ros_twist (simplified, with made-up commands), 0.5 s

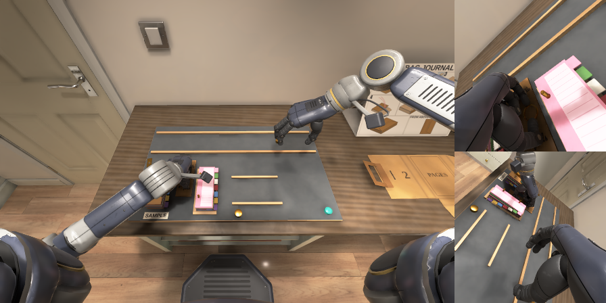R 441 -195 1069, 0 0 -100, 8 100 0, 63, tips 15 8 124, 24 86 125, 7 86 126, -10 40 66, -22 39 59. L 411 136 897, 0 0 -100, -100 2 0, 13, tips 17 -27 107, 17 -65 108, 6 -44 68, -10 -40 60, -21 -40 55. Base. Head 0 54. Camera 106 -1 1478, 59 0 -81, 0 -100 0

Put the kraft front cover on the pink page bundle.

right_twist: {linear: {x: 0.000, y: 0.000, z: 0.000}, angular: {x: 0.00, y: 0.00, z: 0.00}}
right_gripper: {position: 0.063}
right_thumb: {thumb_x: 0.000, thumb_y: 0.000, thumb_z: 0.000}
right_index: {index_x: 0.000, index_y: 0.000, index_z: 0.000}
right_middle: {middle_x: 0.000, middle_y: 0.000, middle_z: 0.000}
right_ring: {ring_x: 0.000, ring_y: 0.000, ring_z: 0.000}
right_little: {little_x: 0.000, little_y: 0.000, little_z: 0.000}
left_twist: {linear: {x: 0.040, y: 0.000, z: 0.073}, angular: {x: 0.00, y: 0.00, z: 0.00}}
left_gripper: {position: 0.000}
left_thumb: {thumb_x: 0.002, thumb_y: 0.000, thumb_z: -0.002}
left_index: {index_x: 0.000, index_y: 0.000, index_z: 0.000}
left_middle: {middle_x: 0.000, middle_y: 0.000, middle_z: -0.007}
left_ring: {ring_x: 0.000, ring_y: -0.002, ring_z: -0.003}
left_little: {little_x: -0.003, little_y: -0.002, little_z: -0.006}
cmd_vel: {linear: {x: 0.000, y: 0.000}, angular: {z: 0.000}}
head: {pan: 0.00, tilt: 0.00}
